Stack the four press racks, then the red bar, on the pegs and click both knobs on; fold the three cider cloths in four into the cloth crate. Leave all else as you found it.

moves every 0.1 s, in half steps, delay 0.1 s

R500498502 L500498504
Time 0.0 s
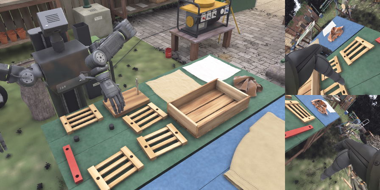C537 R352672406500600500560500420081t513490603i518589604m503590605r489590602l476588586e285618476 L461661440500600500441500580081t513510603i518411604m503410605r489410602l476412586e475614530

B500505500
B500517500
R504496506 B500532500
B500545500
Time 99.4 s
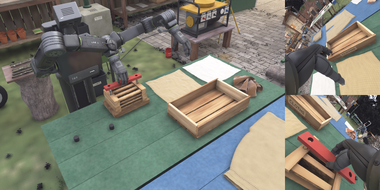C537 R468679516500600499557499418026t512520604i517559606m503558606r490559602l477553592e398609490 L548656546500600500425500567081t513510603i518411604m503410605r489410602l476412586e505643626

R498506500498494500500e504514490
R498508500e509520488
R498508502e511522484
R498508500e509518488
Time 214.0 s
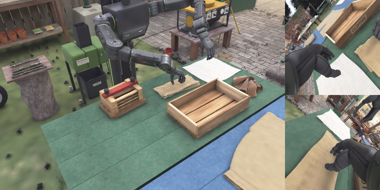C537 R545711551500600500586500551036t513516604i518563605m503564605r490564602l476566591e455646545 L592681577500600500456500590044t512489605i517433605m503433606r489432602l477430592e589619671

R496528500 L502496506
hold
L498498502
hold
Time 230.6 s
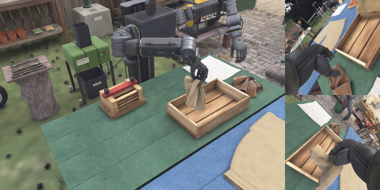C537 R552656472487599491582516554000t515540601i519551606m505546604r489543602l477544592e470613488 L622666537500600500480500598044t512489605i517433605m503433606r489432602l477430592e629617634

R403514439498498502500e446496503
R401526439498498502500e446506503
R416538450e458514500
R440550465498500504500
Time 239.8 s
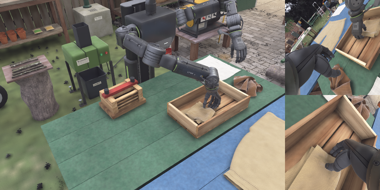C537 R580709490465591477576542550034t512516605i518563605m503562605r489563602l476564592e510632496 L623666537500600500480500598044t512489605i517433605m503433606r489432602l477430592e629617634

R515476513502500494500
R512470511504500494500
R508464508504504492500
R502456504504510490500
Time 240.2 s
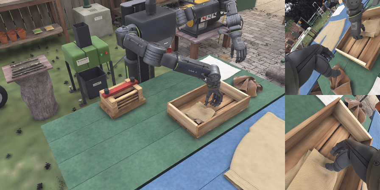C537 R582705492468592479577539551034t512516605i518563605m503562605r489563602l476564592e510631496 L623666537500600500480500598044t512489605i517433605m503433606r489432602l477430592e629617634

R496448504504516490500
R494438504507518488500
R492430504507520488500
R492430506506518490500
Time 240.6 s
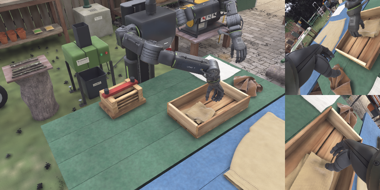C537 R583696493472595484583532545034t512516605i518563605m503562605r489563602l476564592e504625493 L623666537500600500480500598044t512489605i517433605m503433606r489432602l477430592e629617634

R492434506504518492500
R494446506504514494500
R494460504504510494500
R494474502
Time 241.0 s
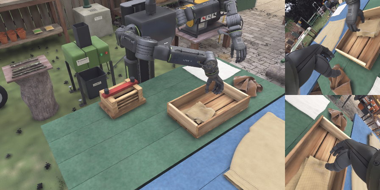C537 R582685494475596489589527537034t512516605i518563605m503562605r489563602l476564592e500620492 L623666537500600500480500598044t512489605i517433605m503433606r489432602l477430592e629617634

R496488502
hold
hold
B499500500
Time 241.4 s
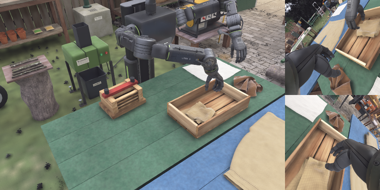C537 R582683494476597491590525536034t512516605i518563605m503562605r489563602l476564592e499620492 L623666537500600500480500598044t512489605i517433605m503433606r489432602l477430592e629617634

B493502500
B481504500
B468507500
R494492510498500500500 B456510500
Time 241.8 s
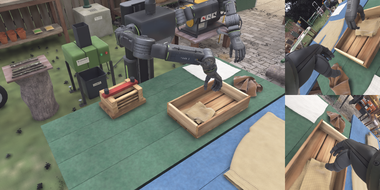C537 R579684500476597491590526536034t512516605i518563605m503562605r489563602l476564592e496620499 L620666543500600501480499598044t512489605i517433605m503433606r489432602l477430592e626617642

B447512500
B442513500
B440513500
B441513500
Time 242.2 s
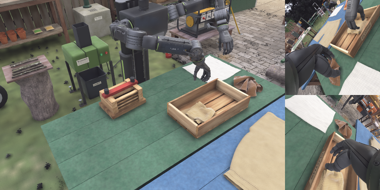C537 R568683524476597490590526536034t512516605i518563605m503562605r489563602l476564592e486620521 L609666567500600500480500598044t512489605i517433605m503433606r489432602l477430592e616617664

B445513500
B453511500
B463508500
B475505500
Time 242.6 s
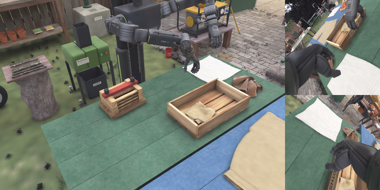C537 R560683544476597490590526536034t512516605i518563605m503562605r489563602l476564592e478620541 L601666587500600500480500598044t512489605i517433605m503433606r489432602l477430592e607617683

B488503500
B497505500
B499513499
B497525499
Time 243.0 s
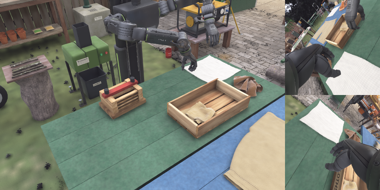C537 R560684546476597491590526536034t512516605i518563605m503562605r489563602l476564592e478620546 L601666589500600501480499598044t512489605i517433605m503433606r489432602l477430592e608617687

B494536499
B492545500
B490552500
B489557499
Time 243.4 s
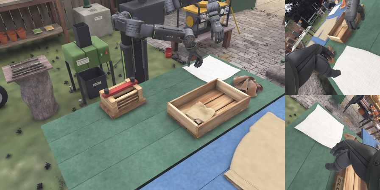C537 R573683561476597490590526536034t512516605i518563605m503562605r489563602l476564592e491620559 L614666604500600500480500598044t512489605i517433605m503433606r489432602l477430592e621617701

B489559498
B490560499
B490559499
B490556499
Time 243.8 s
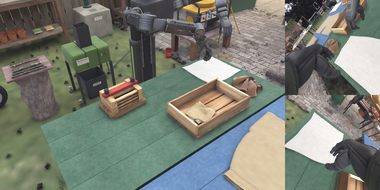C537 R591683579476597490590526535034t512516605i518563605m503562605r489563602l476564592e508620578 L632666622500600500481500598044t512489605i517433605m503433606r489432602l477430592e639617719

B491549499
B493541500
B495532500
B496522500
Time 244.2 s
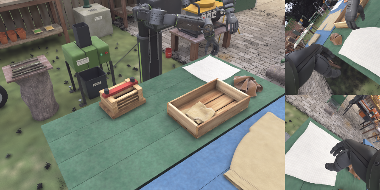C537 R604683593476597490590526535034t512516605i518563605m503562605r489563602l476564592e521620591 L645666636500600500481500598044t512489605i517433605m503433606r489432602l477430592e652617732

B498511500
hold
hold
hold
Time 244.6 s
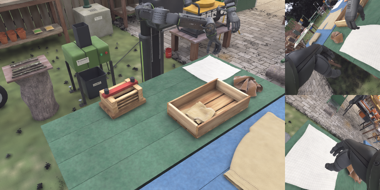C537 R605683594476597491590526535034t512516605i518563605m503562605r489563602l476564592e523620593 L646666637500600500481500598044t512489605i517433605m503433606r489432602l477430592e654617734

hold
hold
hold
hold
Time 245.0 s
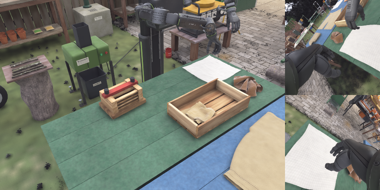C537 R606683595476597490590526535034t512516605i518563605m503562605r489563602l476564592e523620593 L647666638500600500481500598044t512489605i517433605m503433606r489432602l477430592e654617735

hold
R488500499500508498500 L486510499500498500500
R478500503498514496500i500499500 L474522499500494500500t500499500m500501500r500501500l500501500
R466500502498524494500 L458538496500490500500i500501500
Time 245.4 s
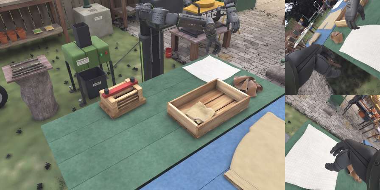C537 R604684595476597491591525532034t512516605i518563605m503562605r489563602l476564592e521619593 L645668637500600500479500598043t512489605i517433605m503433606r489432602l477431592e654617734

R456500504498532492500 L448546494500488500500i500501500r500502500l500502500
R452504504498536492500 L442552493500486500500t501491499i500504500m500502499
R452506506498538492500t500501500 L444554493500486500500t500498500i500502500m500502500r500502500l500502500
R454508508498538492500e460466500 L446554495500486500500t501489498i500506499m500504499
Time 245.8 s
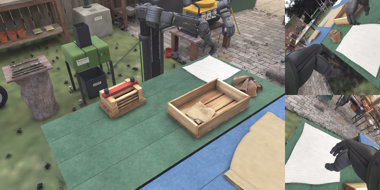C537 R597684595479598494597521512033t512516605i518562605m503562605r489563602l476564592e512615591 L636676636500600501472500596036t513484604i517435605m503435605r489434602l477432592e655618729

R456510508498538492500 L450552498500486500500t500502500i500501500m500502500r500502500l500502500
R455514510498536492500 L454550498498486500500t500502500m500501500l500501500
R455516510498536490500r500499500e464488498 L456550498498486500500t499504501r500502500l500501500e500514454
R457518510498536490500e462506492 L460550500500486500500l500501500
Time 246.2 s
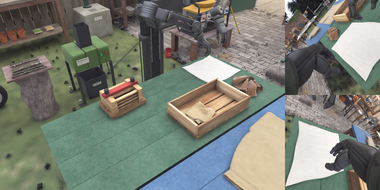C537 R590687597484599497598516491032t513517605i518562605m503562605r489563602l476564592e506609591 L629686635500600500464500593035t513484604i517437605m503436605r490436602l477434592e655621722

R459518510498538492500e461522488 L462548502500486500500r500502500l500502500
R461520510500538492500 L466546502500486500500t501492499i500504500m500502500
R463522512498538492500i500501500l500499500 L470546505500486500500t500498500i500502500r500502500l500502500
R463524512498538490500i500499500m500499500 L476544507500486500500t501489498i500506499m500503499
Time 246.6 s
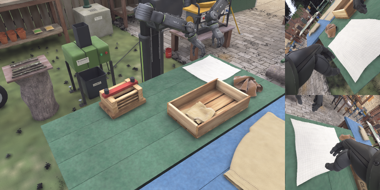C537 R583690598489599500594511469032t513517605i518562605m503562605r489562602l476564592e499613590 L623694636500600500456500590030t513481604i517439605m503438605r490438602l477436592e655624715

R463524512498538490500 L478544509500486500500t500502500i501500500m500501500
R463526512498538492500i500499500 L482542509500488500500i500499500
R465528514498538492500i500501500 L483542511500490500500
R467530514498538492500i500500501 L485540511
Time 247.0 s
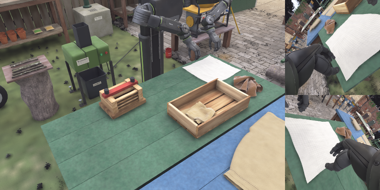C537 R577695600494600501585505448032t513517605i518561605m503561605r489562602l476563592e495618588 L619702637500600500449500586030t513481604i518439605m503439605r490439602l477437592e655630710

R469530515498538492500e498532494 L487540513500494500500e499522482
R469532515498536492500i500499500e500532494 L489536512
R469538517498534494500e506536494 L494534510500496498500
R469548519498528496500e508544494 L496530506
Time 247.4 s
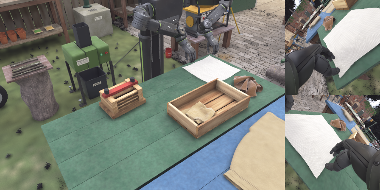C537 R572701603499600500572501431031t513517605i518561605m503561605r489562602l476563592e494624587 L618708639500600500447500585031t513482604i517439605m503439605r490439602l477437592e654633708

R471558519498524498500e512548495 L498526502
R479558513500518498500e514544497 L498522502
R490550508500512500500 L498520502
R496538504 L498516502
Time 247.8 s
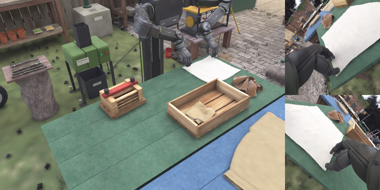C537 R569710605500600500563500422031t513517605i518561605m503561605r489562602l476563592e497631586 L618713639500600500446500584031t513482604i517439605m503439605r490439602l477437592e654636707

R498528504 L500512502
R498518502 L500508502
R498512500
hold
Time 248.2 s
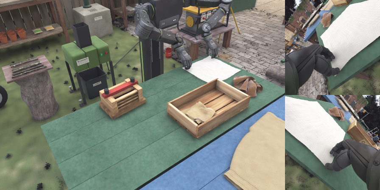C537 R568715605500600500562500422031t513517605i518561605m503561605r489562602l476563592e498634586 L618715639500600500446500584031t513482604i517439605m503439605r490439602l477437592e654637706

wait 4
R500498502
hold
R502498502
hold
hold
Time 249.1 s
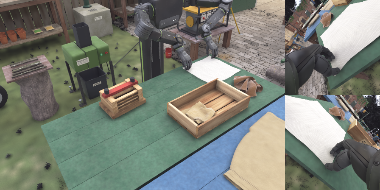C537 R569715605500600500562500422031t513517605i518561605m503561605r489562602l476563592e498635586 L618715639500600500446500584031t513482604i517439605m503439605r490439602l477437592e654637706

hold
R498500502 L498500502
L498502502
R498502502
R498504502 L500502500
L500502500
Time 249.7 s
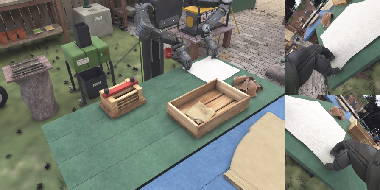C537 R569715605500600500562500422031t513517605i518561605m503561605r489562602l476563592e498635586 L618715639500600500446500584031t513482604i517439605m503439605r490439602l477437592e654638706

R500504502 L498502500
R500504502t500503500i500498500m500497500r500497500l500497500 L498504502t500498500i500502500m500503500r500503500l500503500
R500506502t501511498i500495499m500497499r500494500l500494500 Lt500494499i500503500m500502500r500505500l500505500
R498504502t503531489i499484496m500492498r500494500 Lt502475492i500513497m500507498l500505500
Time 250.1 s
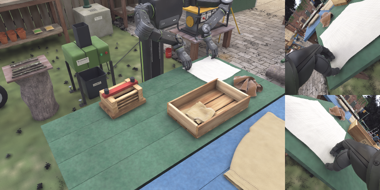C537 R569716605500600500562500422029t513518605i518560605m503560605r489560602l476562592e498635586 L618716639500600500446500584029t513482604i517440605m503440605r490440602l477438592e654638706

Rt506544475i499475490m501487495r500495500l501495500 Lt505458478i499524492m501512496r500504500l500504500
Rt505533481i499480493m500488497r500496500l501496500 L500502502t506459475i499525490m501513495r500503500l500503500
Rt498478508i501510503m500506503r500503500l500503500 L500502500t503479488i500514494m500509497r500505500l500505500
Ri502510503 L498498502t502489496i500513496m500504500r500505500l500505500
